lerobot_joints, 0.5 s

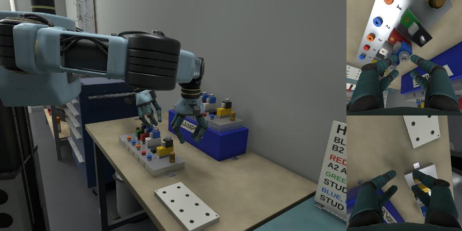R joints 86 33 -95 98 -94 83 68, 467 -100 990, 0 0 -100, -100 4 0, 32, tips 19 -24 131, 19 24 131, -19 24 131, -19 -23 131. L joints 91 57 -112 137 -125 63 149, 381 125 970, 32 -19 -93, 51 86 0, 24, tips 19 20 131, 19 -20 131, -19 -20 131, -19 21 131. Torso joints 781. Base. Camera 264 -788 1288, 20 93 -30, 98 -21 2
{"right_j1.pos": 86.0, "right_j2.pos": 33.2, "right_j3.pos": -95.2, "right_j4.pos": 98.5, "right_j5.pos": -94.5, "right_j6.pos": 83.3, "right_j7.pos": 67.7, "right_grip.pos": 29, "right_thumb_x.pos": 18.7, "right_thumb_y.pos": -24.0, "right_thumb_z.pos": 131.3, "right_index_x.pos": 18.6, "right_index_y.pos": 24.3, "right_index_z.pos": 131.1, "right_middle_x.pos": -18.6, "right_middle_y.pos": 23.6, "right_middle_z.pos": 131.1, "right_ring_x.pos": -18.6, "right_ring_y.pos": -23.4, "right_ring_z.pos": 131.0, "left_j1.pos": 90.7, "left_j2.pos": 57.0, "left_j3.pos": -112.1, "left_j4.pos": 137.2, "left_j5.pos": -125.0, "left_j6.pos": 62.8, "left_j7.pos": 148.6, "left_grip.pos": 22, "left_thumb_x.pos": 18.9, "left_thumb_y.pos": 20.0, "left_thumb_z.pos": 130.6, "left_index_x.pos": 18.6, "left_index_y.pos": -20.4, "left_index_z.pos": 131.2, "left_middle_x.pos": -18.6, "left_middle_y.pos": -20.2, "left_middle_z.pos": 130.6, "left_ring_x.pos": -18.6, "left_ring_y.pos": 20.6, "left_ring_z.pos": 130.8, "t1.pos": 781.1, "forward.pos": 0.0, "left.pos": 0.0, "turn_left.pos": 0.0}

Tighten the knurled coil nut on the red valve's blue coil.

{"right_j1.pos": 86.0, "right_j2.pos": 33.3, "right_j3.pos": -95.2, "right_j4.pos": 98.5, "right_j5.pos": -94.5, "right_j6.pos": 83.2, "right_j7.pos": 67.8, "right_grip.pos": 29, "right_thumb_x.pos": 18.7, "right_thumb_y.pos": -23.9, "right_thumb_z.pos": 131.4, "right_index_x.pos": 18.6, "right_index_y.pos": 24.4, "right_index_z.pos": 131.0, "right_middle_x.pos": -18.6, "right_middle_y.pos": 23.6, "right_middle_z.pos": 130.5, "right_ring_x.pos": -18.6, "right_ring_y.pos": -23.9, "right_ring_z.pos": 130.4, "left_j1.pos": 89.9, "left_j2.pos": 55.6, "left_j3.pos": -111.5, "left_j4.pos": 137.5, "left_j5.pos": -127.1, "left_j6.pos": 65.7, "left_j7.pos": 156.7, "left_grip.pos": 20, "left_thumb_x.pos": 18.9, "left_thumb_y.pos": 18.1, "left_thumb_z.pos": 130.6, "left_index_x.pos": 18.6, "left_index_y.pos": -17.9, "left_index_z.pos": 131.2, "left_middle_x.pos": -18.6, "left_middle_y.pos": -18.2, "left_middle_z.pos": 130.7, "left_ring_x.pos": -18.6, "left_ring_y.pos": 18.6, "left_ring_z.pos": 130.7, "t1.pos": 781.3, "forward.pos": 0.0, "left.pos": 0.0, "turn_left.pos": 0.0}
